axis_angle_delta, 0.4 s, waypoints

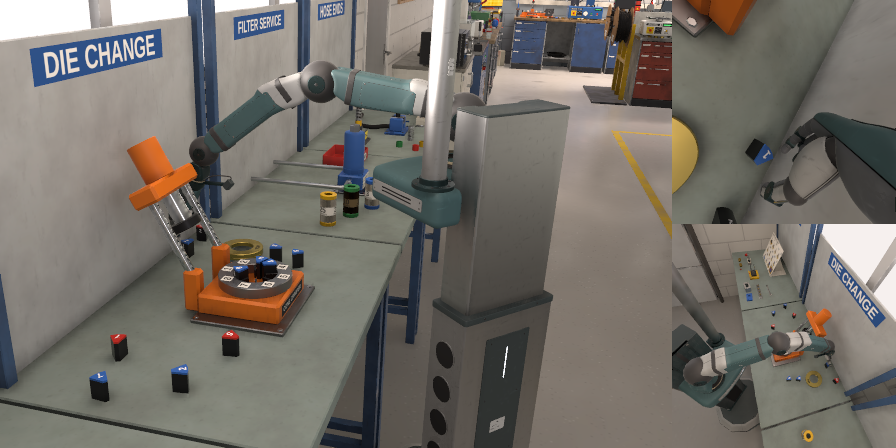R 566 499 88, 56 -26 -79, -28 84 -47, 32, tips 15 14 124, 15 79 125, 6 44 74. Base. Camera -1109 1047 754, 80 -49 -35, -51 -86 3

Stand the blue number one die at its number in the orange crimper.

position: 0.1 -0.1 -1.2; rotation: 0.35 -0.07 -0.94 0.3; gripper: 3.3; thumb: 0.0 0.0 0.0; index: 0.0 0.1 0.0; middle: 0.0 0.0 0.0
base: 0.0 0.0 0.0
